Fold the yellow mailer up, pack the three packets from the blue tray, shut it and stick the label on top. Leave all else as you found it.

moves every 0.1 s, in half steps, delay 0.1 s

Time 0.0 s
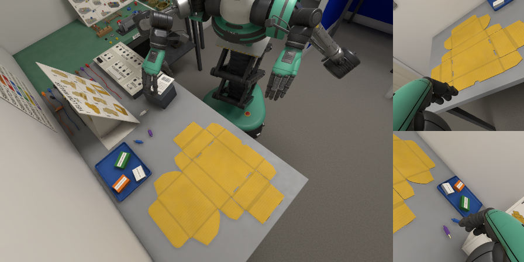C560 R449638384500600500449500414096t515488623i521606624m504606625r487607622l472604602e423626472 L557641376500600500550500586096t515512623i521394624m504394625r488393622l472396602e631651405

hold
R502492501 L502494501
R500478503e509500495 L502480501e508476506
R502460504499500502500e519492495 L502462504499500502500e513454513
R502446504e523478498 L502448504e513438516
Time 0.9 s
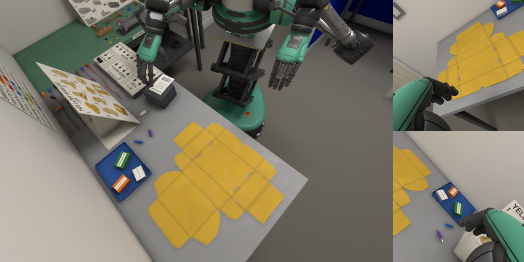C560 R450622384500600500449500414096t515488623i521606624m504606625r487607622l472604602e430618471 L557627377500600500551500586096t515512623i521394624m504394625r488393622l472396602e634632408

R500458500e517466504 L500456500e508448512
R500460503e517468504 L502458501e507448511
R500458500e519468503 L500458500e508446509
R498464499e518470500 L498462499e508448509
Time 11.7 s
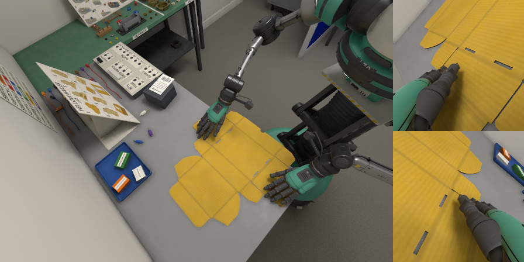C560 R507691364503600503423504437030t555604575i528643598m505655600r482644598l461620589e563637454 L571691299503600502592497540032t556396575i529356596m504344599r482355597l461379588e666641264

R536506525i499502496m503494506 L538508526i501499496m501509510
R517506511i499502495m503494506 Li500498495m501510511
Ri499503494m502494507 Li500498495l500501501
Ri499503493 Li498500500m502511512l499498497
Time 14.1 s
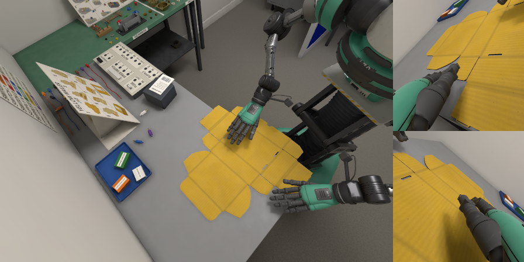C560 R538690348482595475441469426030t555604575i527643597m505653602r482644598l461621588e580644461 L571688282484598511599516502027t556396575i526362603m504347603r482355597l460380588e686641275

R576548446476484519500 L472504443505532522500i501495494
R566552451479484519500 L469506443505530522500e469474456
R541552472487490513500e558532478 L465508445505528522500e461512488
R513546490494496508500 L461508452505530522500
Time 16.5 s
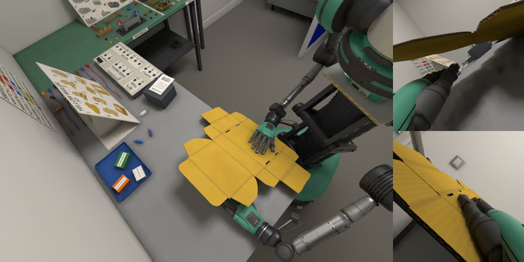C560 R548703334453564439471424442029t556604574i527643597m504653603r482645597l460623585e629660434 L512693285457577547553563444029t556396575i527359600m504347602r482355597l461380588e610640281

R507494511530502473500i500499500m500500499
R508490509530502473500t502498501i500499502r500500501
R508490512530502473500t500499501i500500501 Li500495494
R508492512529500472500t499501500m501500500 Lt500499499
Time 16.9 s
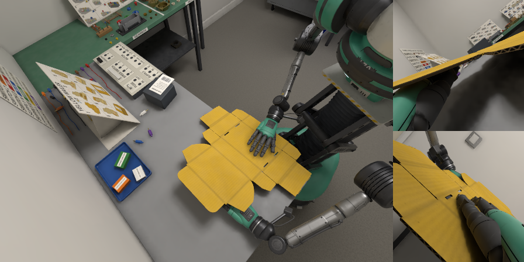C560 R550702337466583455458444428032t558602575i527644596m504654601r482645597l460623585e604656454 L510693286457577546553563444028t556397575i526362603m504347602r482355597l461380588e609640281

R507492511531500471500i499500501
R506492508533500470500m500499501r500499501
R505494507529500475500m500499502r500499501 L508498509502504501500i500501500
R502500504518500484500i499497503 L524498530503508503500t501500498e537528497
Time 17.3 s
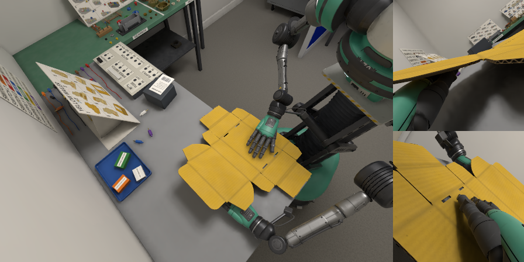C560 R552699339481594471450466420033t556603575i527645595m505657597r482647595l460623585e585650456 L511693286457577547552563443028t554396575i526359600m504347602r482355597l461380588e610641281

Ri499496504m500497504r500497503 L536496548505512504500t502500498e551538498
Rm500496506r500496504 L542496553503516503500i501495494
Ri499497503m500495506r500496504 L539496548502516501500t504500498
Rm500494508 L541500542497516497500
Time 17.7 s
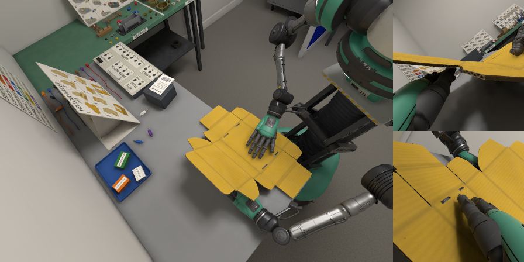C560 R552699339482595473450468420032t556603575i527644596m505656599r482646596l460623585e584650456 L519692296461576552546565440026t549394574i526360601m504347602r482355597l461379588e619647281

Rm500494507r500497504 L545500537491514495500t506501499
Ri500498502m499496505 L551496532485508490500t508502499i500501500
Ri500498502m499496505 L553496531480502486500t510503500
Ri500498502m499496504 L550500528476500485500t512504500i500497496
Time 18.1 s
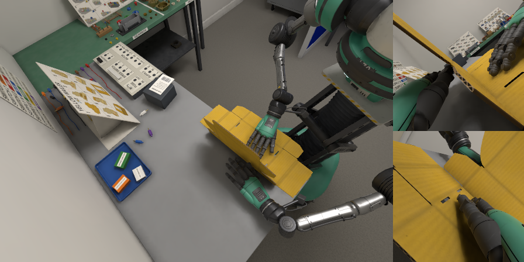C560 R552699340483595474450469419030t556603575i526642597m505654602r483644599l460623585e583649456 L529691302469583546547556432024t548393573i526362603m504347602r482355597l461379588e631651279

Ri500499501m499495505 L542504522472502484500t513505501
Rm499496504 L534510512468502482500t512505501
Rr499500500 L526514503468502479500t511505501
Ri500501500m499497502 L519516495470500480500t510505501
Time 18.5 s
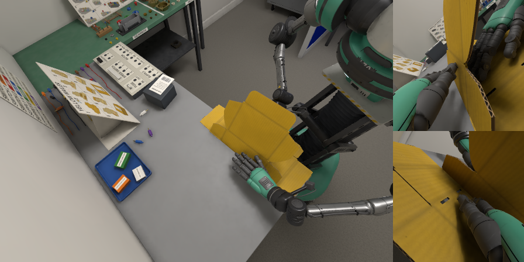C560 R552699340483595473450468419029t556603575i526642598m505652603r482643599l460623585e583650456 L536693305482594528553534422028t557396573i526359601m504347602r482355597l461379588e637649273

Ri500501499 L511514493476500485500i500501500
Rm499497502r500501499 L507512495485502493500t507505503i501497496
Rm498497501 L504512498t507505504
Rm498498500
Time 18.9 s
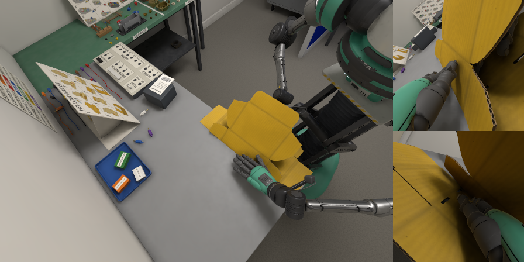C560 R552699340483595474450468419030t556603575i526643597m505653603r482644598l460623585e583650456 L538693304488597520555523420026t557394570i526360601m504347602r482355597l461379588e636647271

Rm498499499 Lt506506505
Ri500499501m499497501 Lt506506506i500501500
Rm499496503r501500500 Lt505506507i500497496
R500504500i500499502m499496503 L498502496499500504500l500501500
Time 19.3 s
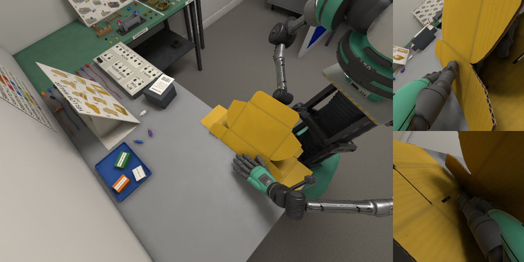C560 R552700340483595474450469419030t556603575i527644596m504653600r482645597l460623585e583650456 L538693304488597520555523420026t557395571i526361603m504347602r482355597l461379588e636647271

Rm499497503 L485484487513496513500t505506507
Rr500499501 L476478470522490521500t505506506l499498497
Rm500497504 L472486440524484525500t503505505i500501500l499496495
L474500421524480525500i500497496
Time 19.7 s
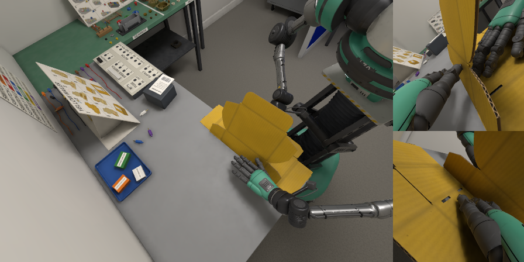C560 R552700340483595474450469419030t556603575i527644596m504653599r482645597l460623585e583650456 L533690298476592531557540428033t560401578i526360601m504347602r482355597l461380589e637649273

Rm500497505 L473506413525480523500t500502502
Ri501499501 L486504413520480517500t496495496
Rm500496505r501498502 L516498412508482506500t495494495e520492483
R497486503505494497500m500496505 L544492412497482497500
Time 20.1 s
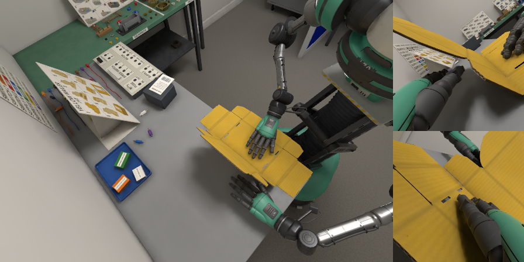C560 R552700340483595474450469419031t556603575i527644596m504654600r482645597l460623585e583650456 L531690280461583539561555443031t558399577i526359600m504347602r482355597l461380588e638649273

R495452506509486495500i500499502m500496505 L560484412492484494500t497497497i500501500
R487420510511478496500i500499501m500496505r500500501 L565476419494484492500i501498497
R474410512511474496500i499500500m500502499r499501499 L568468427495484493500i500501500
R464412515512472495500m500503497 L575462435495484493500i501495494
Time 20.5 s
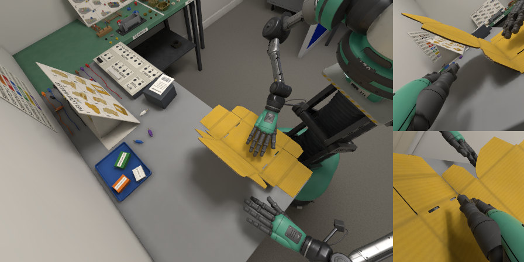C560 R549687342488597479460476411028t556603575i527643598m504650605r483645598l460623585e571640459 L544685262460587530570550448027t555396574i526361602m504347602r482355597l461380588e652645267

R457414514511472493500r499502498 L580458441496486492500
R453416513509472495500r500502497 L581452450496486492500
R447420513509474495500 L583448457495486493500
R443422512511474496500 L567454470497488495500i500501500e573456487
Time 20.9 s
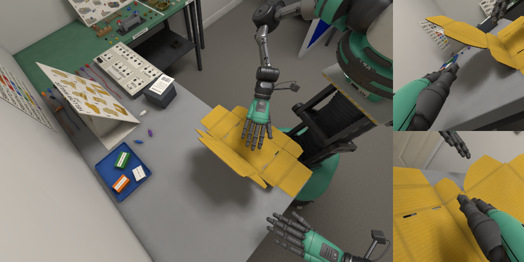C560 R540670345495599485478484404030t556603575i526643597m504653602r483643600l460623585e559627460 L561675251462590522577544454028t555396574i527359600m504347602r482355597l461379588e670638263

R440422513511474496500 L536476485498494496500
R451436509508478496500 L508494496
R473466504 Li500495494
hold
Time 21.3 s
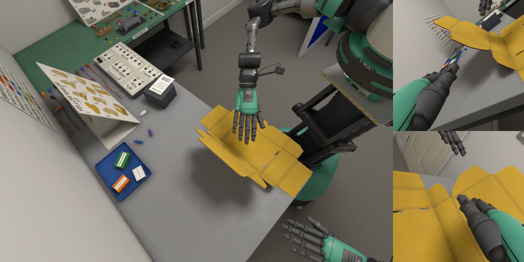C560 R530658347499599490491490401030t556603575i526643597m504653602r483642601l460623585e553620457 L566672249463591520579542456027t555396574i526362603m504347602r482355597l461379588e675634262

hold
hold
Li500501500
hold
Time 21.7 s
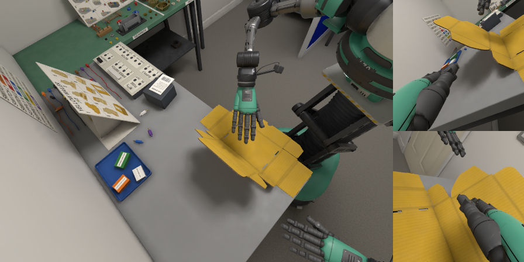C560 R530657347499599490491490401030t556603575i526643597m504653602r483642601l460623585e553620457 L566672249463591521579542456028t555396574i526359600m504347602r482355597l461379588e675634262

Lt501502502i501503503m500504504r500501501
Lt499508510i502507506m500548525r501519515l500504503
Lt494515516i503516512m501598508r505574521l505539517
Lt484520517i503520513m501605461r507604485l514576499
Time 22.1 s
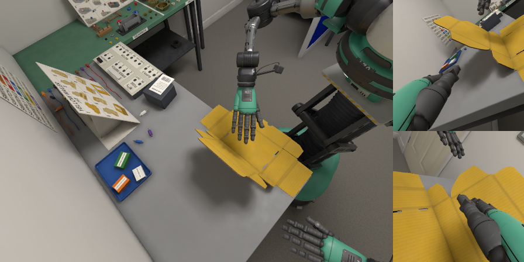C560 R530658347499599490491490401030t556603575i526643597m504653602r483642601l460623585e553620457 L566672249463591521579542456005t554403583i527371611m505394626r484379615l461388597e675634262

Lt479517511i501519510m501566439r506585450l517576465
Lt484512507i500510504m500520456r503539445l506545452
Lt492503499i500506501l506510465
Lt498502500i501498498m500499494l504499490
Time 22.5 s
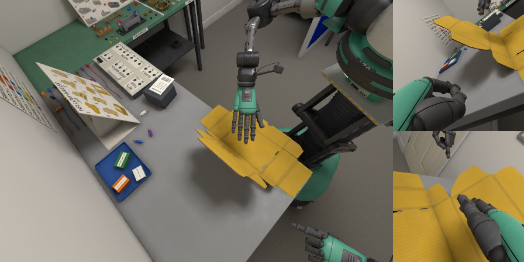C560 R530658347499599490491490401030t556603575i526643597m504653602r483642601l460623585e553620457 L566672249463591521579542456000t533420595i528394624m505461569r490464565l477463559e675634262

Rr500501499 Lt500501498i501497498r500499494l502499495
Rt501498502i497491509m500495506 Lt499501499i501496497
Rt500487508i491464526m499461522r500482513l500494506 Lt500501500i500496497r500498497l500500498
Rt494474513i491432530m500412512r503433518l505462519 Lt500501500i500496497r500499499l500500499
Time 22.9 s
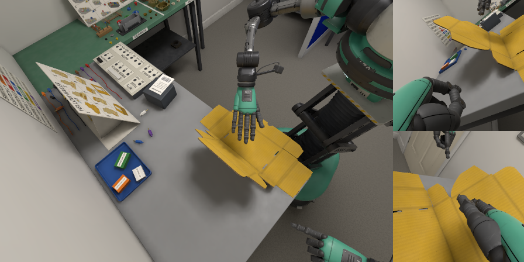C560 R530658347499599490491490401023t556601578i523633608m504644611r483640604l460622586e553620457 L566672249463591521579542456000t533421594i528394624m505459564r490463559l478462555e675634262

Rt482461510i495417518m502402475r506403488l513426504 Li500496497
Rt470455499i498442504m503431454r507420453l516425472 Li501496497
Rt473464494r504462448l510454457 Li501496497
Rl505488470 Li501496497
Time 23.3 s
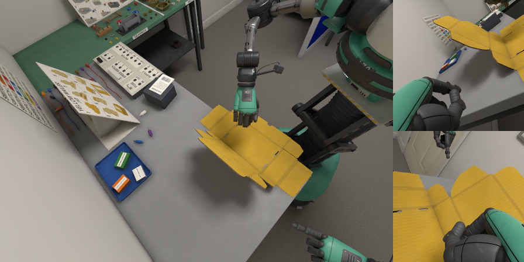C560 R530658347499599490491490401000t529554584i517554626m506545582r490540575l475539572e553620457 L566672249463591521579542456000t533422594i528394624m505459564r490462559l478462554e675634262

Ri500496499m500498493l503499492 Li501496497
Rt497497498i501495499m500500495r500500498l501500496
Li500496497 B499495506
Ri501496499 Li500496497 B498485516
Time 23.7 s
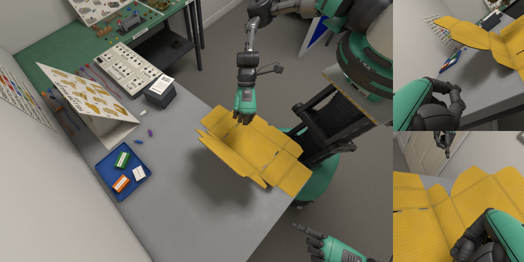C560 R530658347499599490492490401000t521545581i517549625m506544575r490540567l478539560e553620457 L566673249463591521579542457000t533422594i528394624m505459564r490462559l478462554e676634262

Ri500498500 Li500496497 B497474529
Li501496497 B496464540
Li501496497 B495456550
Li501496497 B494450556
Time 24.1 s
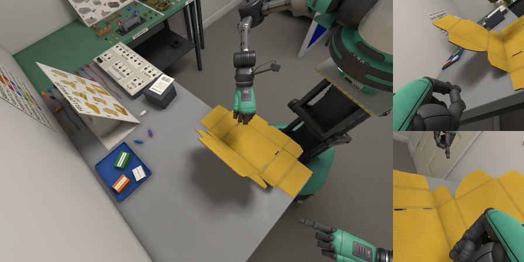C560 R529658349500599490503490401000t521544580i517547624m506544574r490540567l478539560e540620460 L576672256461591516584542465000t533422594i528394624m505459564r490462559l478462554e683634281

B494447559
Li500496497 B495447560
R499500502 Li500496497 B495450557
Li500496497 B495455551
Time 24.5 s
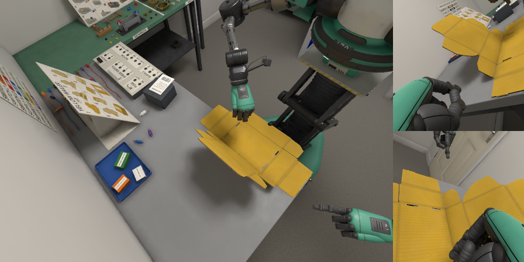C560 R528657352502599490519490402000t521544580i517547624m506544574r490540567l478539560e519620463 L590672268459591509588542480000t533422594i528394624m505459564r490462559l478462554e691634310

Li501496497 B496463542
Li501496497 B497473531
Li501496497 B497484517
Li500496497
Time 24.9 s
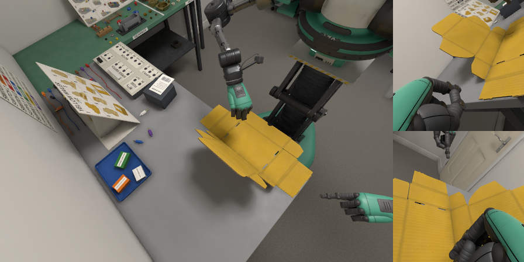C560 R527658353503599490528489405000t521544580i517547624m506544574r490540567l478539560e508620463 L596672275458591505590542488000t533422594i528394624m505459564r490462559l478462554e693634327

Li500496497
Li500496497
Li501496497
Li501496497
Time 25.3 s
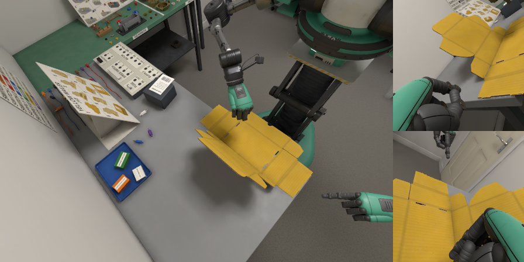C560 R527658353503599490529490405000t521544580i517547624m506544574r490540567l478539560e508620463 L597672275458591505590542489000t533422594i528394624m505459564r490462559l478462554e693634327

Li501496497
Li501496497
Li500496497
Li500496497
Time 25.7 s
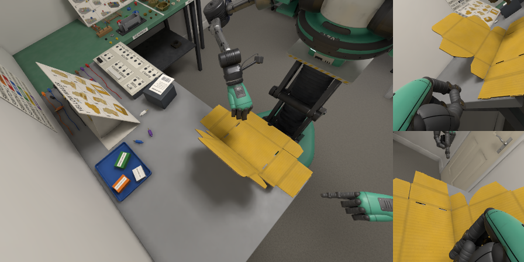C560 R527658353503599490528490405000t521544580i517547624m506544574r490540567l478539560e508620463 L596672275458591505590542489000t533422594i528394624m505459564r490462559l478462554e693634327

Li500496497
R498502499 L497500497i501496497
R498524483503504500500 L476506475500510500500i501496497
R498550465507506501500 L449514452500522500500i501496497
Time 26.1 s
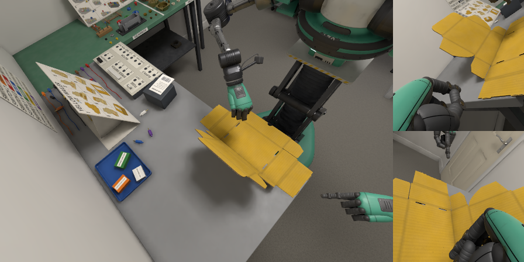C560 R527659352503600491528490404000t521544580i517547624m506544574r490540567l478539560e508621462 L595673273458591507590542486000t533422594i528394624m505459564r490462559l478462554e690635325

R497568453509508502500 L423518452500528500500i500496498
R496570452509508502500 L408522470498528499500
R497568456509510502500 L402524489498528499500
R498564459507510504500 L403524498498526499500
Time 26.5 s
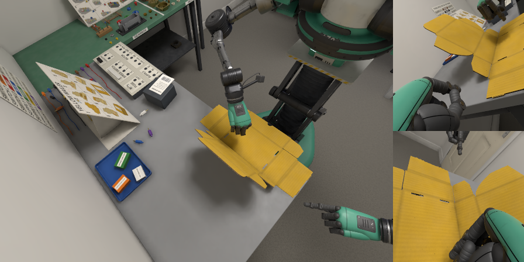C560 R526674342502600498522497402000t521544580i517547624m506544574r490540567l478539560e510628451 L577678267461591516585542468000t533422594i528394624m505459564r490462559l478462554e665637314

R499558473505506504500 L407528503497526500500
R499548489 L414532509497526500500
R498544499 L443524510498518499500
R499542502 L476510506
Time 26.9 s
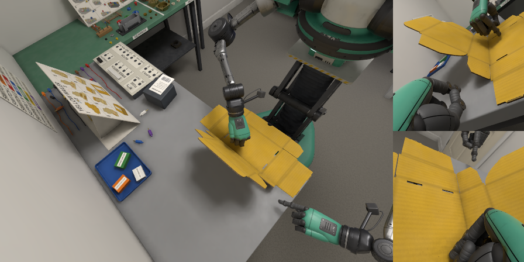C560 R526685339500600500520500402000t521544580i517547624m506544574r490540567l478539560e513632446 L560684269464590522578543454000t533422594i528394624m505459564r490462559l478462554e640633310

R502526501 L492510516
Ri500502501 L485522537
Ri499505502 L476530545
Ri499503501 L476526548
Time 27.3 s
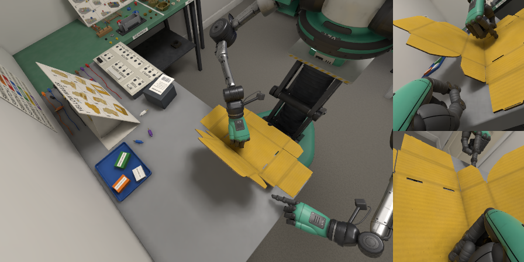C560 R526685338500600498519498402000t521544580i518543623m506544574r490540567l478539560e513633446 L557688275464591522578542453000t533422594i528394624m505459564r490462559l478462554e641637312

Ri499505502 L500510550498500499500
R501524508 L529492553497498497500e583526516
Ri499508503 L541480554498492496500e601518516
L534476559498486493500i501496497
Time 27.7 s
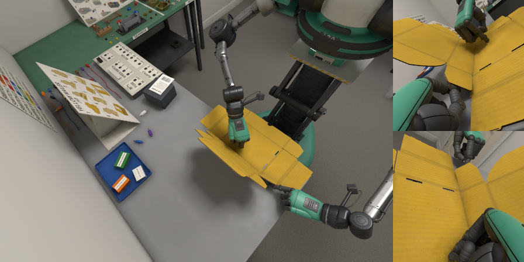C560 R526685338500600498519498402000t521544580i518543623m506544574r490540566l478539560e513633446 L561687286466592519580539455000t533422594i527394624m505459564r490462559l478462554e656642316

L519478562496482492500i502496496
Ri498509503 L507480563496478492500i502495496
Ri498510503 L493482562499476492500i502496496
L480484559499474492500i502496496
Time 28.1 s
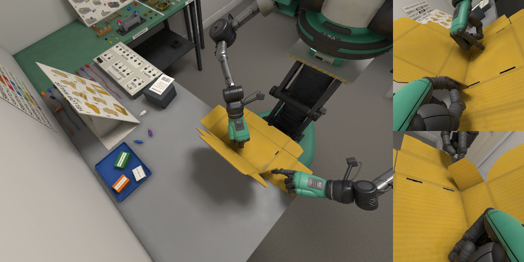C560 R526685338500600498519498402000t521544580i518544623m506544574r490540567l478539560e513633446 L563683299470595511589532467000t533422594i529391621m505459564r490462559l478462554e671642320

Ri498511503 L469492553498472493500
Ri498510503 L465498546498472493500i501496498
L462504536499472492500i500498500
Ri498510503 L463506526499474494500
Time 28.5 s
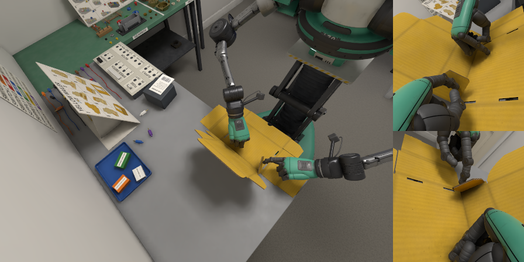C560 R526685338500600498519498402000t521544580i518544623m506544574r490540567l478539560e513633446 L557682308474596504595526486000t533422594i530389619m505459564r490462559l478462554e672643322

Ri498511503 L492502504500490500500
L531496479501510506500i500500501
Ri498512503 L551498454502524510500
L552508444503526513500
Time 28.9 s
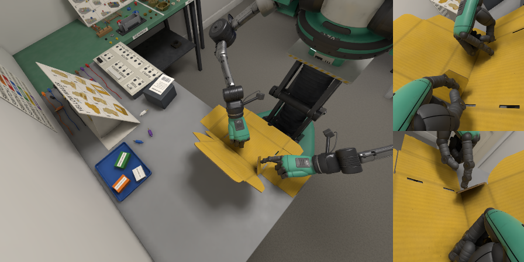C560 R526685338500600498519498402000t521544580i518544623m506544574r490540567l478539560e513633446 L561682306471596505594529483000t533422594i529389620m505459564r490462559l478462554e676641321

L564512454504516517500i500501501
L582512477506504521500
Ri497516504 L594514500506496524500
L595516517506494524500
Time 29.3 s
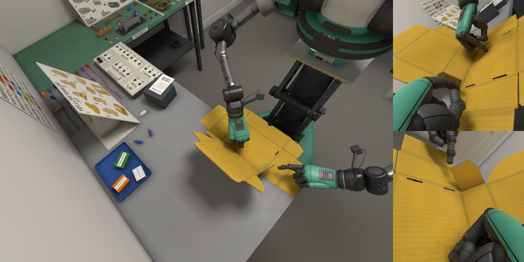C560 R526685338500600498519498402000t521544580i518544623m506544574r490540567l478539560e513633446 L576684301458590510588543479000t533422594i529390621m505459564r490462559l478462554e689638327

Ri497517504 L591518531508494525500
Ri498514504 L585518542506494524500
Ri497515504 L579520555506494518500
L570522569504494511500
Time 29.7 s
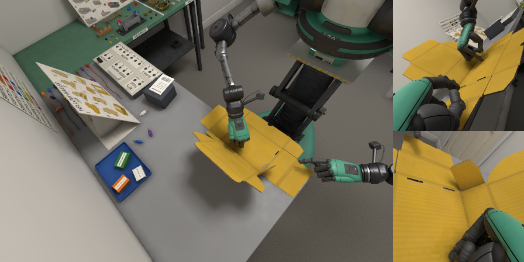C560 R526685338500600498519498402000t521544580i518545624m506544574r490540567l478539560e513633446 L594686309443582510580558485000t533422594i529390621m505459564r490462559l478462554e702640347

Ri497517504 L553528583502492507500
L537534590502492507500
Ri497518504 L513538594502492507500
Ri497518504 L492542595502494507500
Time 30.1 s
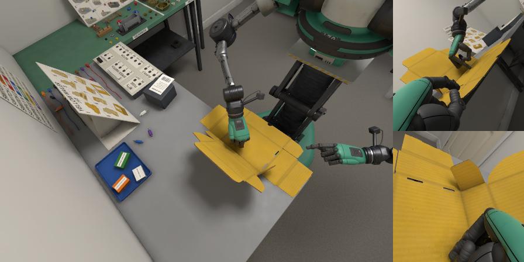C560 R526685339500600498519499402000t521544580i518545624m506544574r490540567l478539560e513633446 L603691325439579507578562490000t533422594i529390621m505459564r490462559l478462554e706640365

Ri497518504 L467542590502494507500e481514570
L450540583501494508500e471520557
L434536573501492508500e460528548
Ri497519504 L425534562502492507500
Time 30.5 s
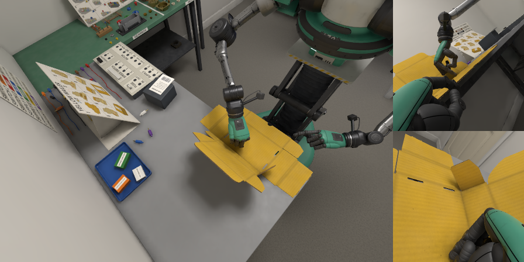C560 R526685339500600498519499402000t521544580i518546624m506544574r490540567l478539560e513632446 L593700345433574504574567495000t533422594i529390621m505459564r490462559l478462554e700644383

L415528552502494507500
Ri497520504 L410520540502494507500e445536517
L424508510502496504500e459532490
L447496482e479524469
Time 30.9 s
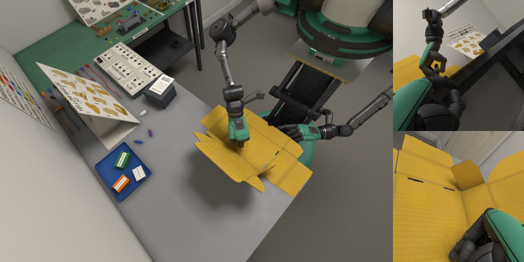C560 R526685339500600498519498402000t521544580i518546624m506544574r490540566l478539560e513632446 L576705353429571501571571499000t533422594i529390621m505459564r490462559l478462554e689652387

Ri497521504 L478472479499500492500e517502452
L500448490500500484500e553476430
L504440495501500480500e562464400
Ri497519504 L496444492500500482500e543470398
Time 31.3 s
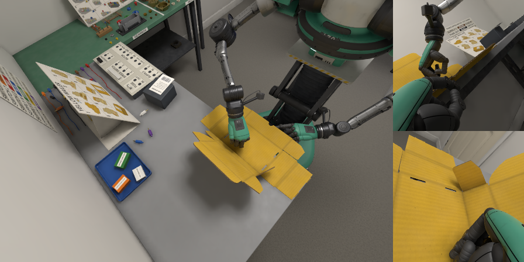C560 R526685339500600498519498402000t521544580i517548625m506544574r490540566l478539560e513633446 L574697350436577501577564499000t533422594i529392622m505459564r490462559l478463554e697649373

L487444487499500486500i499497499e516486443
Ri497518503 L477444481500502484500
Ri497517503 L472450471501502480500l500500501
Ri497518504 L468462463499500476500i500497499
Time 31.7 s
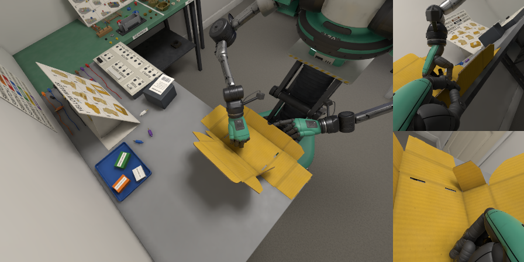C560 R526685339500600498519498402000t521544580i517548625m506544574r490540566l478539560e513633446 L571686347446584501584555498000t533422594i529392622m505459564r490462559l478463554e695650369

Ri497517503 L465472458499498476500i500496498
L463484457499498476500
Ri497518503 L465496458501498477500i498494498
Ri498515504 L468504463501498477500
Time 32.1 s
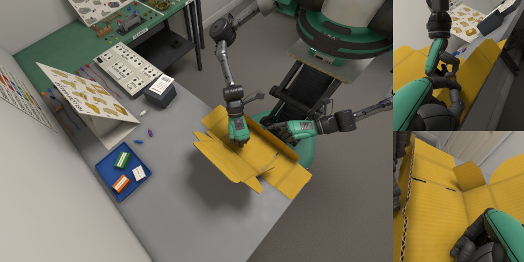C560 R526685338499600498519498402000t521544580i517550624m506544574r490540566l478539560e513633446 L565682340460591501591540498000t533422594i531392622m505459564r490462559l478463555e682658368

L474508468501498477500i496495498
Ri498514504 L482514478499498479500i496495498
L489520485501498483500i495496498
L495518491502498488500
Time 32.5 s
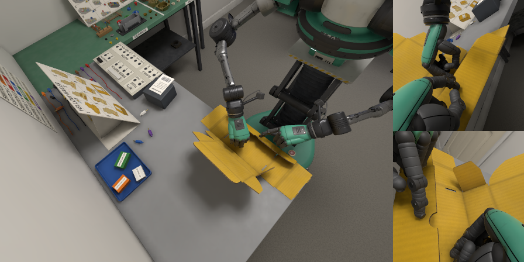C560 R526685339499600498519498402000t521544580i517549624m506544574r490540566l478539560e513633446 L562683336471596500596529498000t533422594i531388620m505459564r490462559l478463555e674661363

Ri498514503 L499514494501500496500i495498500
L510504500501502506500i495498500
Ri498513504 L520496504501504514500i495499500
Ri498513504 L517496501501502511500i496502501
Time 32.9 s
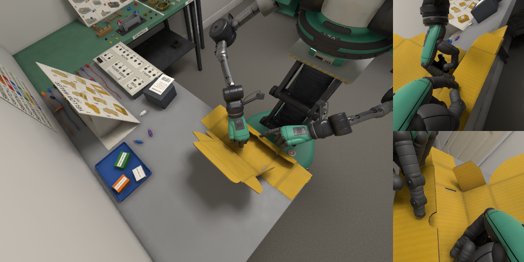C560 R526685338500600498519498402000t521544580i517549624m506544574r490540567l478539560e513633446 L564683337466594501594534495000t533422594i528385619m505459564r490462559l478463555e678660363

Ri498513504 L507500498502500504500
Li498504502
Ri498512503 Li499504502
L503504500i499504502
